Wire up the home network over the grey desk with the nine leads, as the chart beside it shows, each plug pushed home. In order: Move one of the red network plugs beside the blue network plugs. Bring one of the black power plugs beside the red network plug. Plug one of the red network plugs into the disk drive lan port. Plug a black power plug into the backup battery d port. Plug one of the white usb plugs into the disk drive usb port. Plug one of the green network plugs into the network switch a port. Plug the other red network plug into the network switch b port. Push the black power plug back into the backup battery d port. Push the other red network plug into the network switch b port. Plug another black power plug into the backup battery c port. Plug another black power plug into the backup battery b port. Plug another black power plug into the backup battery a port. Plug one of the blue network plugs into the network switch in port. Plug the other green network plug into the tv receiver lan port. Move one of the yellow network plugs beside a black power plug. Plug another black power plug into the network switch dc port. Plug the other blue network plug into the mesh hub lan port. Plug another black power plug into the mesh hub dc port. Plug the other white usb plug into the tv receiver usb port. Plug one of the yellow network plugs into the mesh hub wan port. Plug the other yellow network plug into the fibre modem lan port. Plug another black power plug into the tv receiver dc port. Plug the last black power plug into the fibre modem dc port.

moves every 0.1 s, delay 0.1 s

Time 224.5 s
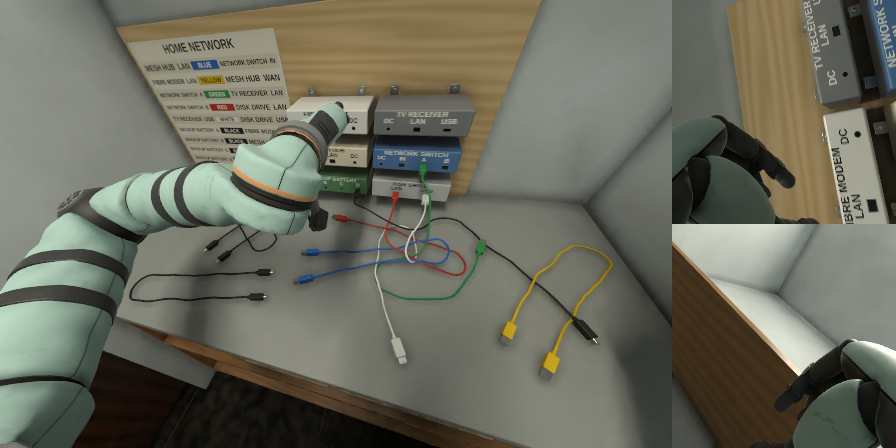C544 R575473306489491599453413487016t513520605i512560605m505536562e594568266 L489539344466537586426546451016t513481604i513441605m505464562e414547307 E517527

L508545516484484500500e533527507
L508545515484484501500e532527504
L508545514483485501500e531525502
L507545514483486501500e529523500
L506545514483486502500e528520498
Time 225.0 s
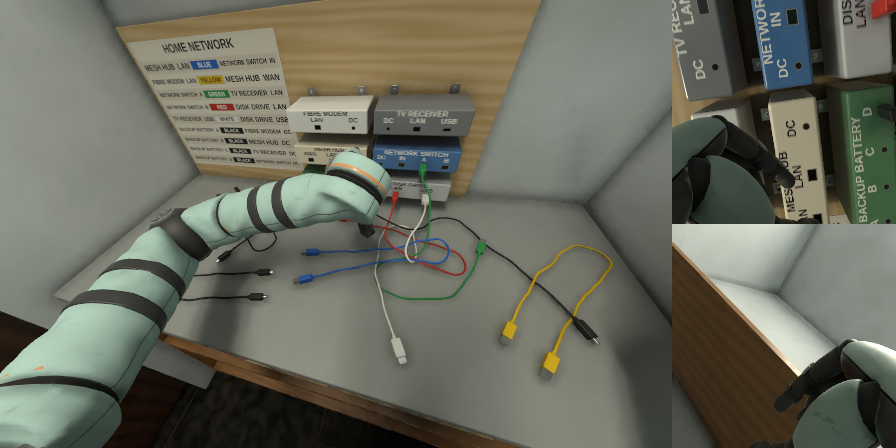C544 R575473306489491599453413487016t513520605i512560605m505536562e594567266 L493565353444560557445525420016t513481604i513441605m505464562e432561311 E517527

L506544512484486502500e527516497
L505542510486488502500
L503539509489491501500
L502529507494496500500
L501519505
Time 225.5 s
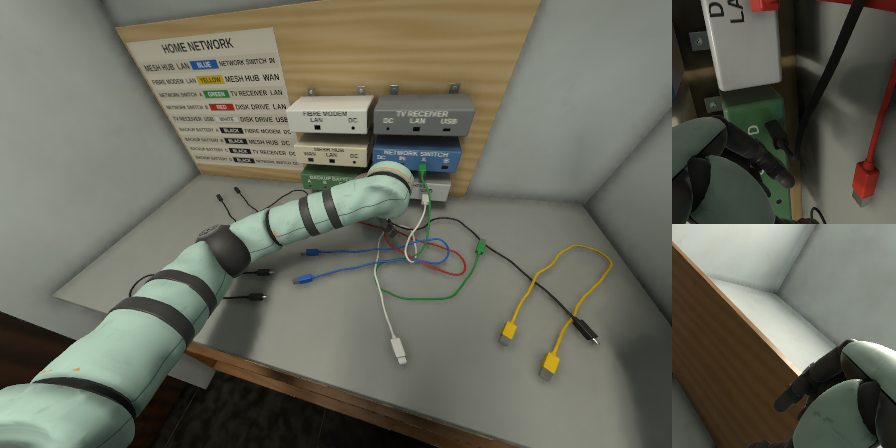C544 R575473306489491599453413487016t513520605i512560605m505536562e594568266 L496589358432568527464501407016t513481604i513441605m505464562e445570309 E517527

L500510502i500499500
hold
L499504501
Li500496500
Li501496501
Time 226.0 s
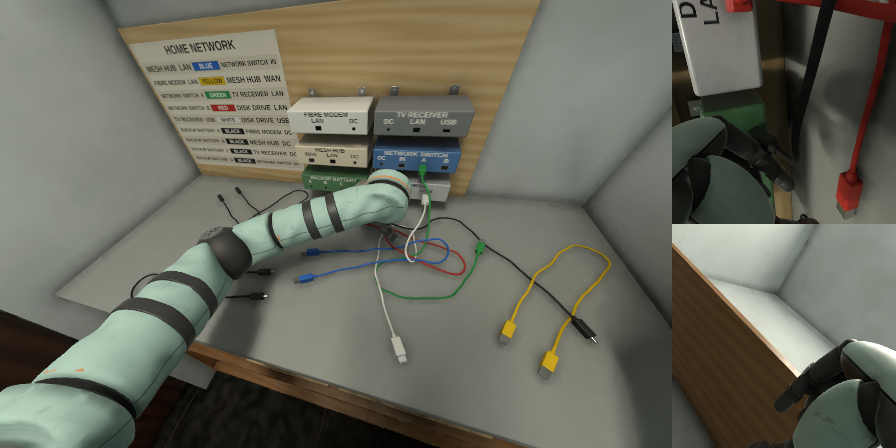C544 R576473307489490599453413486016t513520605i512560605m505536562e594568266 L496592360433569528463502407015t513481604i512443605m505464562e446572310 E517527

L499504500i501495501
L499510501498499501500i501495501
L498517502497498502500
L498523502i501495500
L498527502
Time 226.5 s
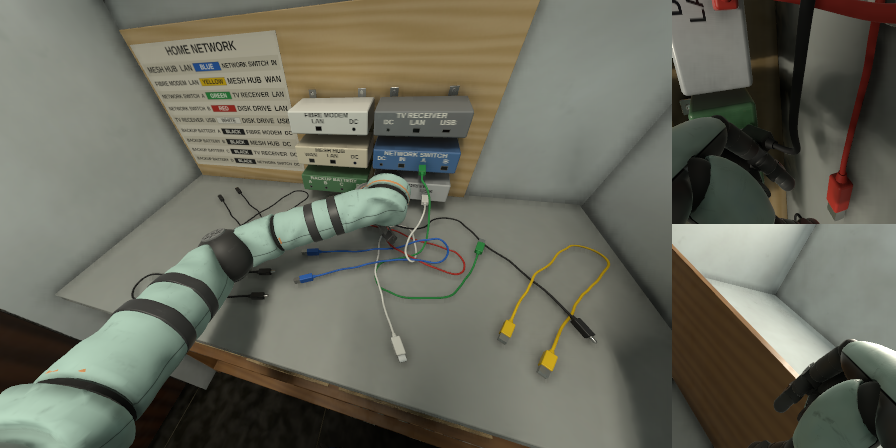C544 R576473307489490599453413486016t513520605i512560605m505536562e595568267 L496596361432569527465501406016t513481604i512442605m505464562e446573310 E517527

L498517502i500499500
L498507498i500502500
L498504496t501496500i501503500
Lt502484496i502516496m500500498
Lt504474491i505529491m500500497
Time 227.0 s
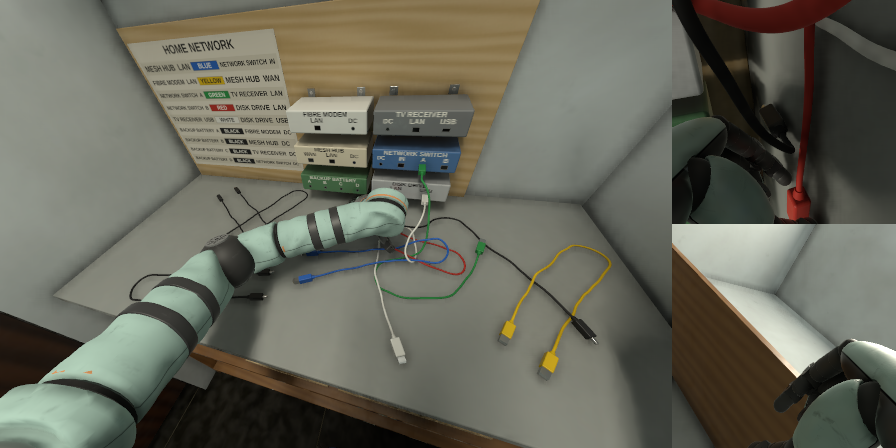C544 R575473306489490599453413486016t513520605i512560605m505536562e594568266 L495602360431568526465500406016t511479604i512437605m505464562e445575308 E517527

Lt504473489i505530488
Lt502488496i503518494m500500497
L499504498498500500500t501496499i501510497
Lt500504502i499503500m500500497
Lt499510502i500496501
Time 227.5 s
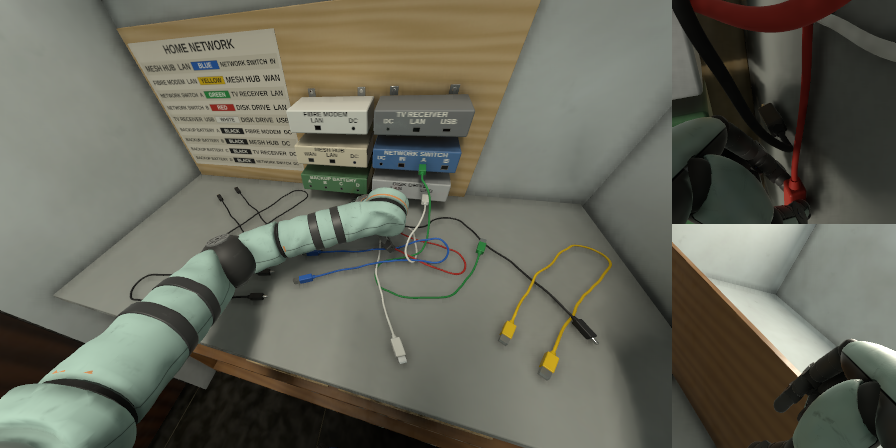C544 R576473307489490599453413486016t513520605i512560605m505536562e594568266 L496602360431567526465500406001t513468602i513446604m505464558e446575308 E517527

Lm500499499
Lt500504501i500498501m500500501
Lt501505501i500497501m500500503
L499503500499499499500m500500504
L501503502499497499500
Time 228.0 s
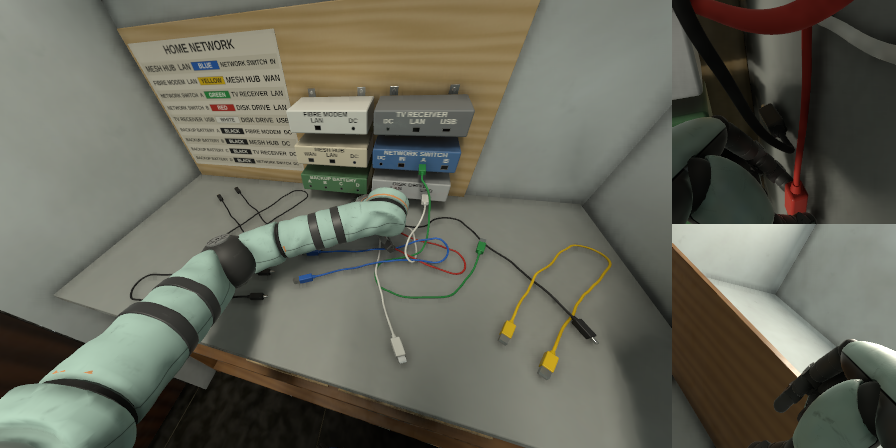C544 R576473307489490599453413486016t513520605i512560605m505536562e594568266 L496602360431568525465499406010t512477604i513445604m505464558e446575308 E517527

L502503502498497499500
L502503501m500500501
hold
L500503500499500500500
hold
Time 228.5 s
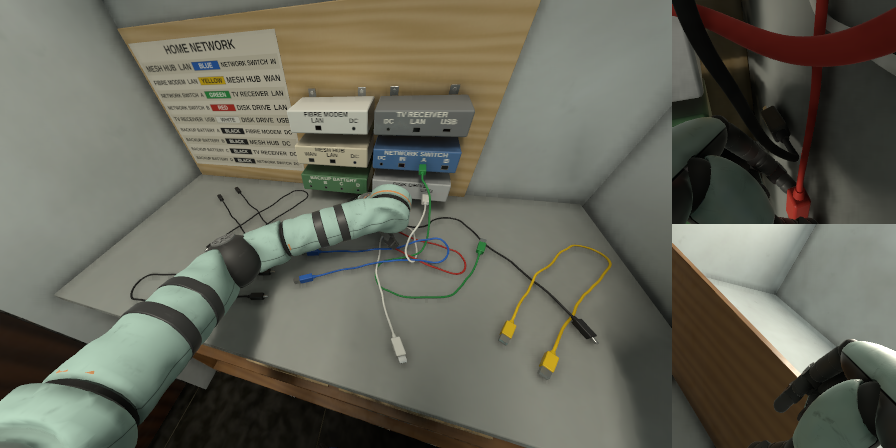C544 R576473307489490599453413486016t513520605i512560605m505536562e594568266 L496602361430568522468499405012t512480604i513446604m505464560e448575308 E517527

hold
L501503500500500499500t501494500i500499501m500500501
L501502500500501498500t502489498i501503500m500500499
Lt502486497i501506499m500500497
Lt502489497i501506498
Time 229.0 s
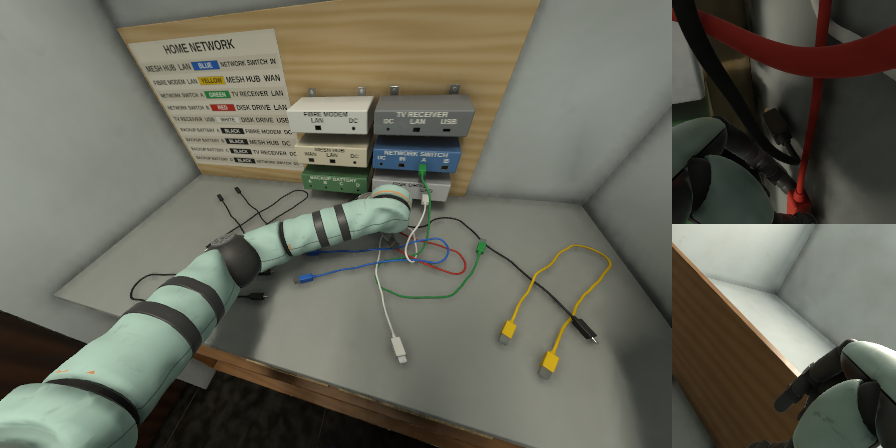C544 R576473307489490599453413486016t513520605i512560605m505536562e594568266 L497602361431569523468500405006t512474604i513448604m505464560e449575308 E517527

Li501506498m500500497
Lm500500497
Lt501494499
L500501499m500500498e501496501
L500493499e501494502
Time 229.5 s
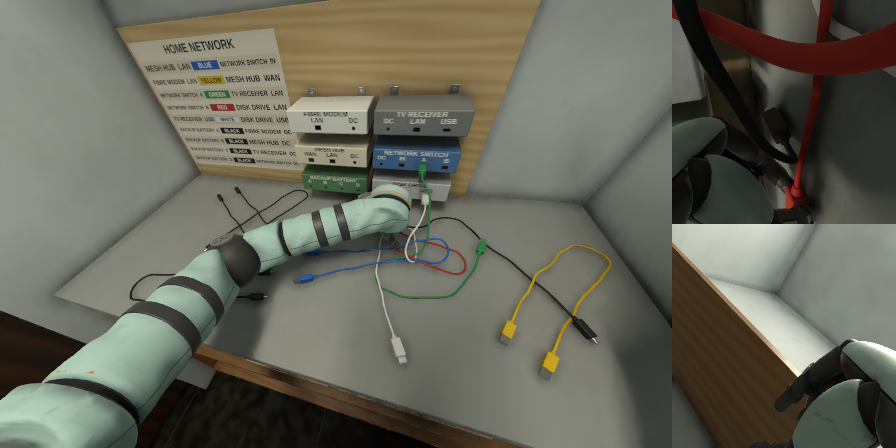C544 R576473306489490599453413486016t513520605i512560605m505536562e594568266 L497602361431569523468500405003t512471603i513448604m505464555e448575308 E517527

L500482498499501500500e501492503
L502468496500506500500t501497499i501504499m500499498
L505458493500512500500t500499500i500502500m500499499
L508453489500518500500m500499501
L510452487500524500500t500497499i500504499
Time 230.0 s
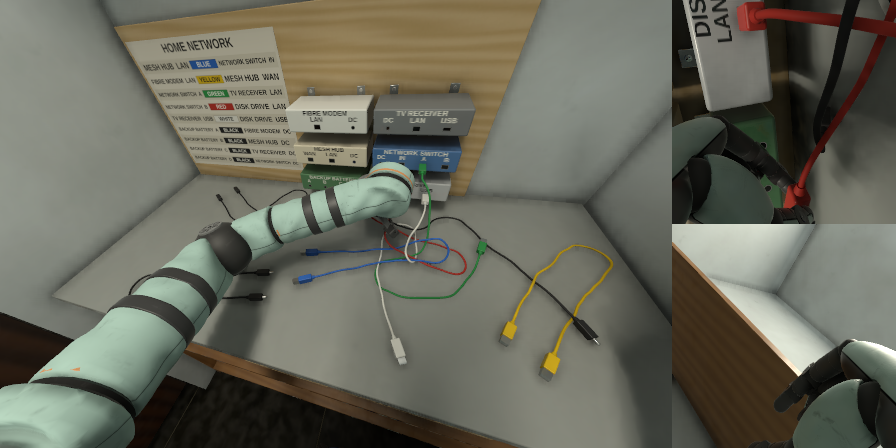C544 R575473306489490599453413486016t513520605i512560605m505536562e594567266 L499587359435569532455499411004t513472604i513448604m505463553e446569309 E517527

L511452487500526500500t500495499i501505499m500500501
L512453488500526499500t500494498i501506498m500500499e485475504
L516459486500526499500t500494498i501507498
L521465484500526500500t500493498
L527475482500527500500i501507498
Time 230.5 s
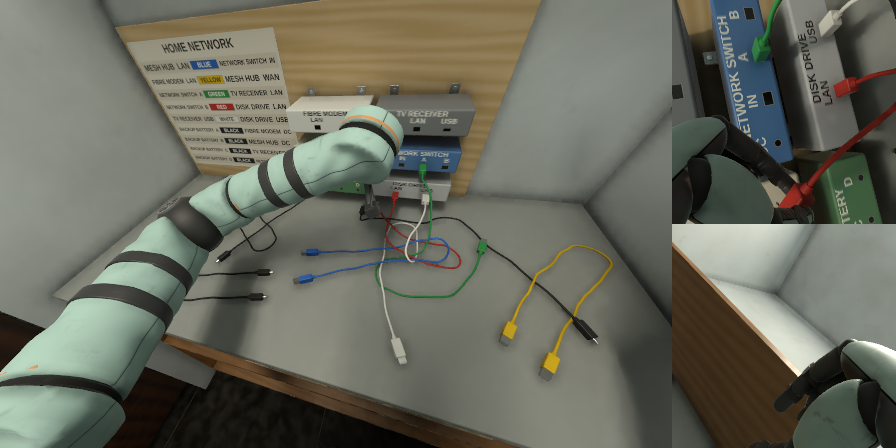C544 R575473306489490599453413486016t513520605i512560605m505536562e594567266 L508563353459569560418500443004t512471604i513448604m506463554e438557312 E517527

L532485480500527499500t501492498i502508498
L537492478500527499500i501508498m500500499
L539497477500527500500
L541501477500527499500
L540504480500526499500
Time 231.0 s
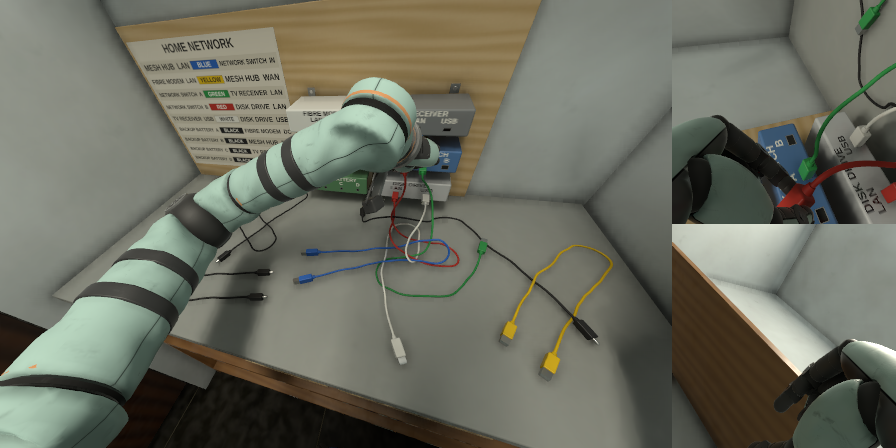C544 R575473306489491599453413487016t513520605i512560605m505536562e594567266 L529558342493568573400500491003t512471604i513449605m506463553e442556312 E517527

L537509486500524499500t501491497i502509497
L533513494499521499500
L522515504499514499500
L511515512500506499500
L505513513
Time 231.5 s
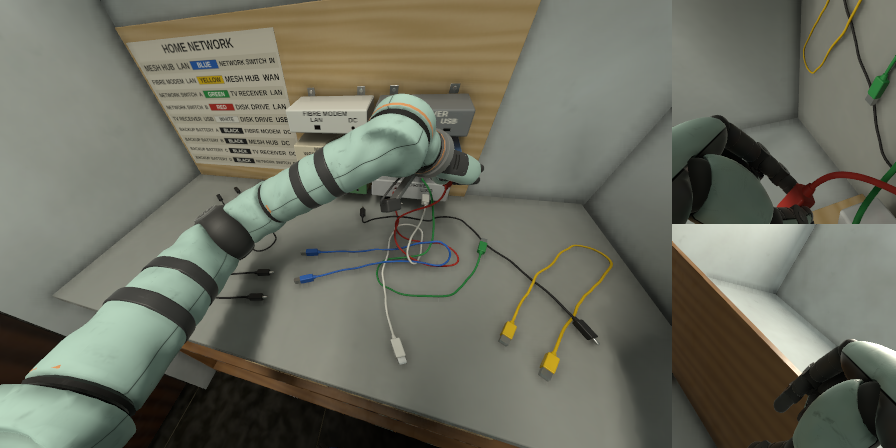C544 R575473306489491599453413487016t513520605i512560605m505536562e594567266 L546564339519569570403501526003t512471604i514449605m506463553e449561311 E517527

L503510511
L501506506t501493498i500507498
Lt501496499i500504499
Lt501497499i500503499m500500502
hold
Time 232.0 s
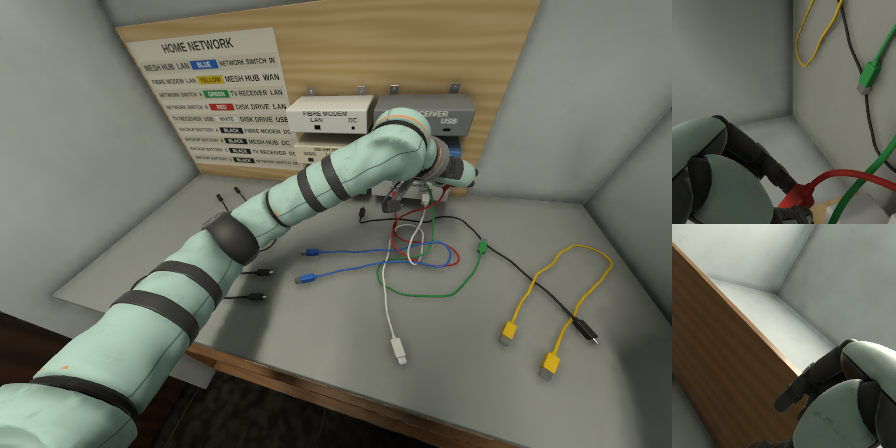C544 R575473306489491599453413487016t513520605i512560605m505536562e594567266 L548569344520569570404501527004t512472604i513448605m506463553e451564310 E517527

Lm500500503
hold
L498498499
L497498500
hold
hold
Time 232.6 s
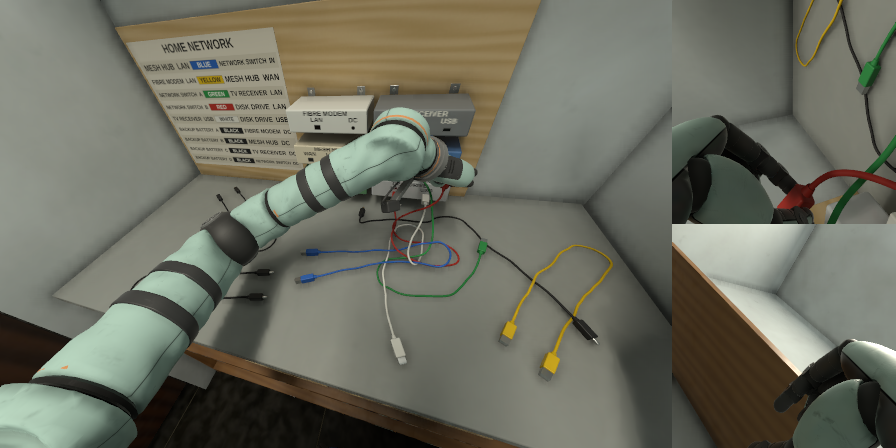C544 R575473306489491599453413486016t513520605i512560605m505536562e594568266 L547568344520569570404501527004t512472604i513448605m506463556e450564310 E517527

L497496490
L493493479
L488489470499497500500
L482487466498493501500t502495499i500504499
L475487472495486501500t502494499i500505499
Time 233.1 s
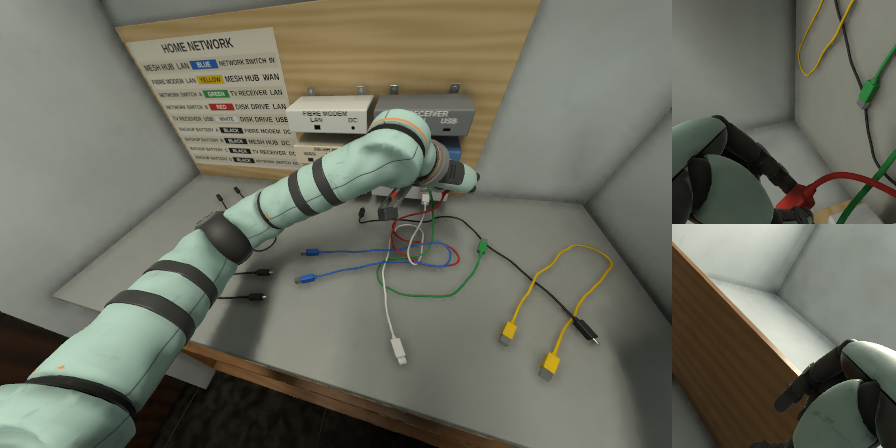C544 R575473306489491599453413486016t513520605i512560605m505536562e594567266 L544566336519569570403501525004t512472604i513448605m506463556e448564311 E517527

L470489480493478501500t502493498i501506498m500500499
L468490485492475501500t501492498i501508498m500500498
L468489487492475500500i501509497
L468489487492475499500t501491497m500500498
L468490487492475499500
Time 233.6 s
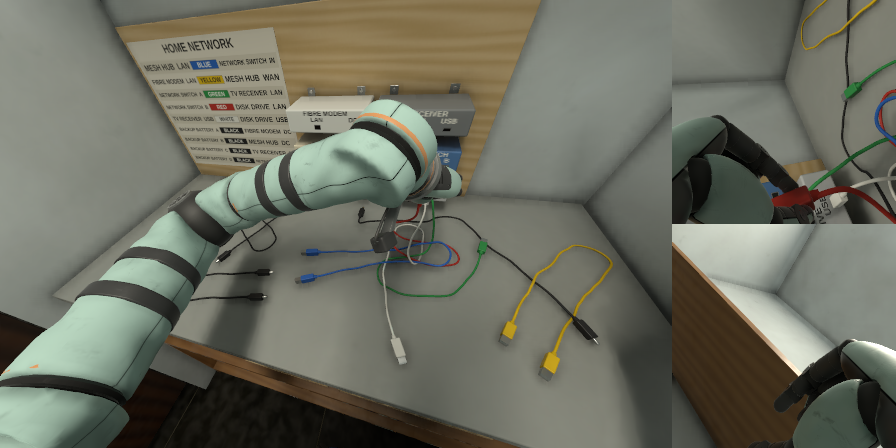C544 R575473306489490599453413486016t513520605i512560605m505536562e594568266 L528561325493577564401502487003t513471604i513449605m506463554e443553312 E517527

L469493488492474498500
L471498489492474498500
L475507491492475497500
L479516493493475496500e494486498
L483524495494474495500e499493499
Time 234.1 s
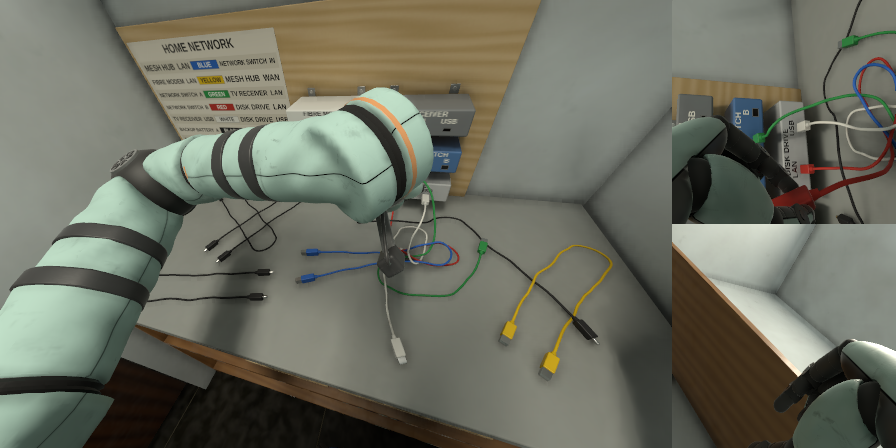C544 R575473306489490599453413486016t513520605i512560605m505536562e594568266 L511561318471586543418501443003t513471604i513449605m506463553e436537312 E517527

L486530496494475495500
L487532496495475494500
L487532495496475494500
L487532495496475493500
L487531496497476493500
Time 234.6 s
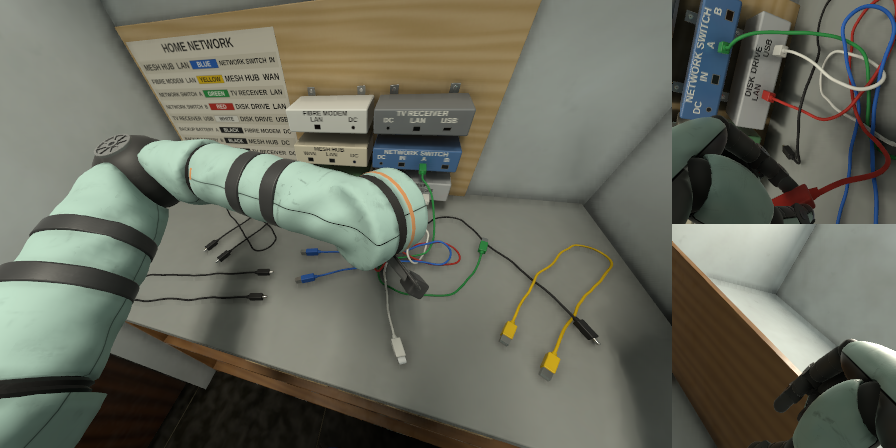C544 R575473306489491599453413487016t513520605i512560605m505536562e594567266 L503578315466592518455501411002t513471604i513449604m506463553e437532311 E517527

L487530496498477493500e502509502
L488528496498480493500
L492524497499487496500t499493498m500499500
L497519498500494498500t499495499i501506499
L499514498500498499500t499498500i500503500
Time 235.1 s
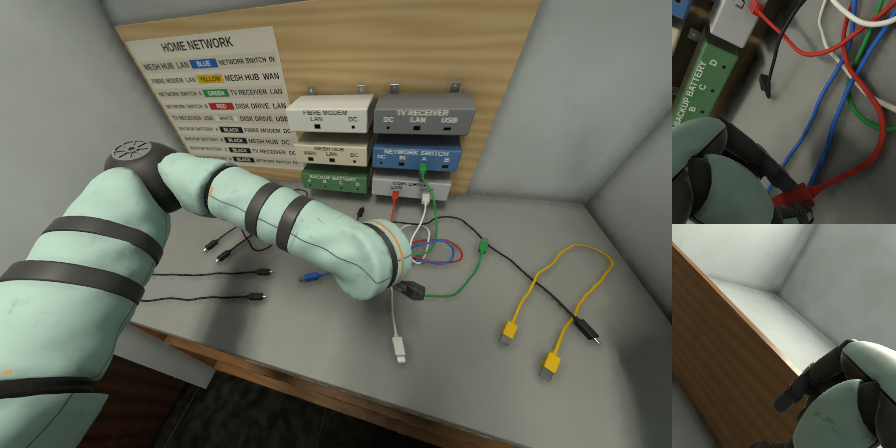C545 R575473306489491599453413487016t513520605i512560605m505536562e594567266 L497595313474596502492500400001t513470603i513450604m506463553e438535311 E517527

L499510498m500501502
L500505499t501497499
Lt501496499i501504499m500501502
hold
hold
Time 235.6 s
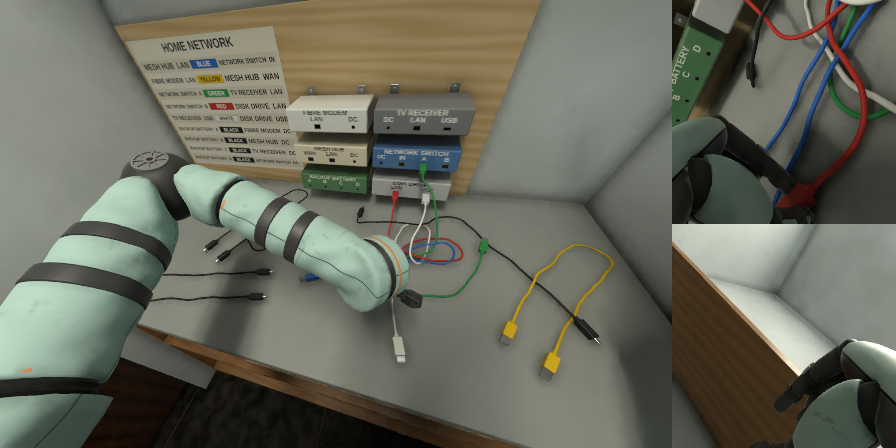C545 R575473306489491599453413487016t513520605i512560605m505536562e594567266 L497601313474597502494500400002t511471604i513449605m506463554e438539312 E517527

Lt500498499i500502499
Lt500499500i499500500
Lt500501500i500499500
Lt500501500i500499500
Lt500502500i500498500
